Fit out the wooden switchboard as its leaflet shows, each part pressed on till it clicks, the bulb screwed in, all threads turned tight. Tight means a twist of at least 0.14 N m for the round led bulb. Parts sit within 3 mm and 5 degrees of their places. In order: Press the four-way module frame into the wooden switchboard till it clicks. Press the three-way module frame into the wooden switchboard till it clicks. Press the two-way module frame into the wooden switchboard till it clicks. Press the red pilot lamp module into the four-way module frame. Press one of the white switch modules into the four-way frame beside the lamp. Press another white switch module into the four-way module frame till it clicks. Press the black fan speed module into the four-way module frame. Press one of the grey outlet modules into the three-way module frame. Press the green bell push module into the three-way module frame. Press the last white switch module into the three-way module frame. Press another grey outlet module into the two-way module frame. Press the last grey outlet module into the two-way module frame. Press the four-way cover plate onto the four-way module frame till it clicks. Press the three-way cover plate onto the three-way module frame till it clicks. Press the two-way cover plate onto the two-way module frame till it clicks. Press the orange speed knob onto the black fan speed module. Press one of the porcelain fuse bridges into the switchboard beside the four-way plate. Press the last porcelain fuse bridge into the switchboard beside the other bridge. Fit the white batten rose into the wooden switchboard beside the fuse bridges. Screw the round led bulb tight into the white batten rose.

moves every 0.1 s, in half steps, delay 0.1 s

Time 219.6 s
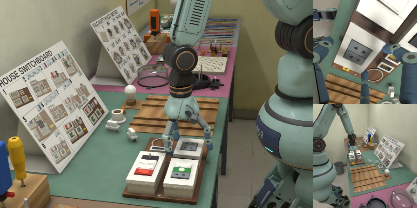C523 R515639504503600501402503522097t500425646i540524647m459523648e544496516

R498502500i499498499m503497500
R494500501i501498499m503498498
R496492501i502499499m503498496
R498484500i502501500m500501496
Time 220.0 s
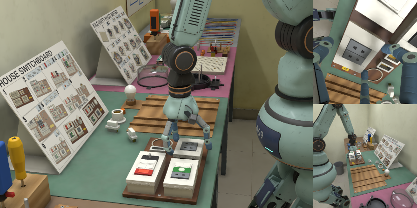C523 R514639504503600501402503522094t500425646i540523646m461522648e544496516

R500480500m498502498
R502480500t500501500m497502501
R509484496499498496500t500503500
R519492494499498492500t500504500m498501501
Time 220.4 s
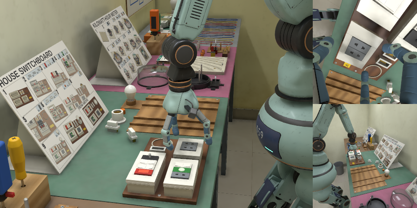C523 R514635504503600500402503521096t500426646i541523646m460523646e547494517

R533496492495500487500t500504500i501501500m499501501
R543498488495500483500
R537504491495500485500
R523508494496500491500t500501500
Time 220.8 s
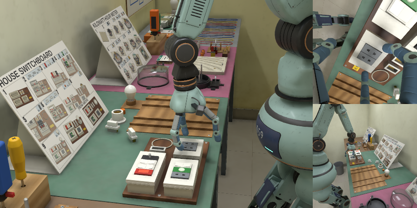C523 R522634502513599498403514521095t500430647i542524646m458524647e549493517

R510510498499500494500
R504514499
R500518500
R500520500
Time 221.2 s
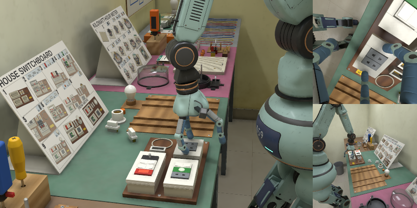C523 R524636502517599497404517521094t500431647i542524646m458524646e547495516

R502526500i501502502m500501501
R502528500i501504503m500503502
R504528499i500505504m500505503
R504526499i498506504m501507504
